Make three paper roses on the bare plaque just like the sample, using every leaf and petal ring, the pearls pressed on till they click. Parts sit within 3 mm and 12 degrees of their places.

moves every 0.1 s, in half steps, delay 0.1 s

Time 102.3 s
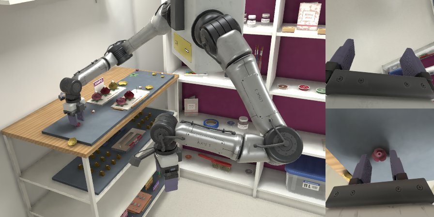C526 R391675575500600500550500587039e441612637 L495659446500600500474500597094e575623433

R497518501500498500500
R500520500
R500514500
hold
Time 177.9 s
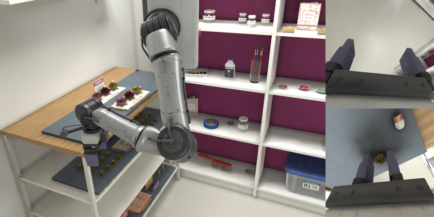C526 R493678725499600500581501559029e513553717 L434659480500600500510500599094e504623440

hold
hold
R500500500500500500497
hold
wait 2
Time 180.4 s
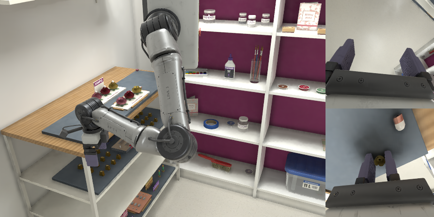C526 R493678725499600500581501558023e513553717 L434659480500600500510500599094e504623440

R496458496500502500500
R491448487
R477442464500506500500e507448493
R464442438500508500500
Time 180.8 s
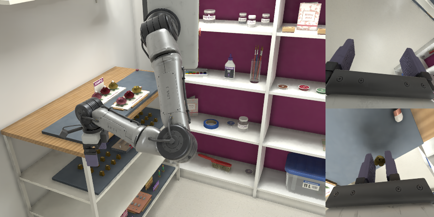C526 R491668722499600500582500557023e513543716 L434660480500600500510500599094e504623440

R452456417500510500500
R445472408500512500500
R441488404498512500500
R441496404498512500500
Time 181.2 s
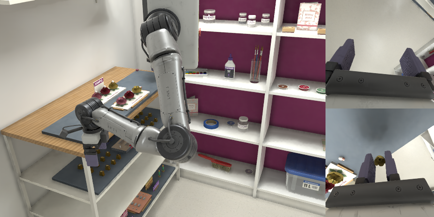C526 R480661704500600500586500550023e515542715 L434659480500600500510500599094e504623440

R443500402500512500500
R441500404500512500500
R441502404500512500500
R441502404500512500500
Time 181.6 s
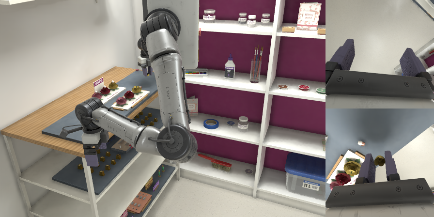C526 R468661684500600500590500543023e512555717 L434659480500600500510500599094e504623440

R445502406500512500500
R448504413498510500500
R459508430498508500500
R469508449500506500500
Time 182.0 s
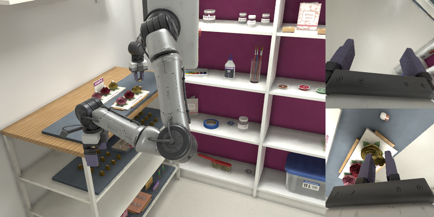C526 R457662667500600500593500536023e507573716 L434659480500600500510500599094e504623440

R485506472
hold
hold
hold
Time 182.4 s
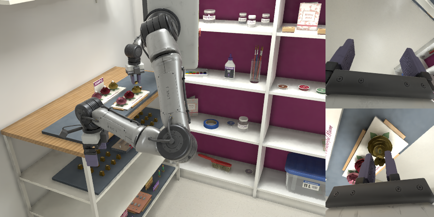C526 R455663663500600500594500535023e505578715 L434659480500600500510500599094e504623440

hold
R500500500
R500504500500502500500
R500512500
R500518500
R500518502
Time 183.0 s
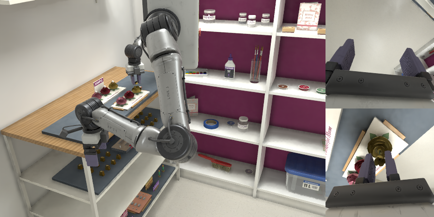C526 R455664663500600500594500534023e505579715 L434659480500600500510500599094e504623440

R500516502
R500514500
R500512498
R500506500
